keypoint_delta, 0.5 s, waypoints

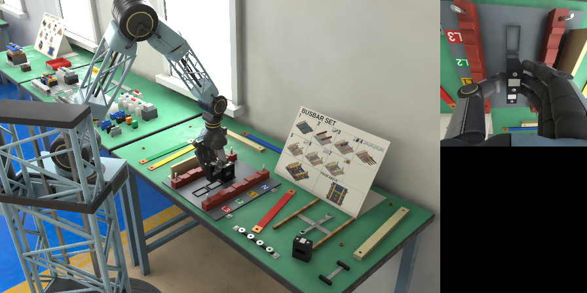R -63 960 1542, -3 100 5, -64 -6 76, 24, tips 0 -24 176, 30 23 178, 0 23 178, -30 23 178. Base. Camera 1066, -2 49 87, 100 4 0

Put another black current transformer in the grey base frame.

R500506500490499512509501489t500520492i500490497m500488496r500489496 B500500500
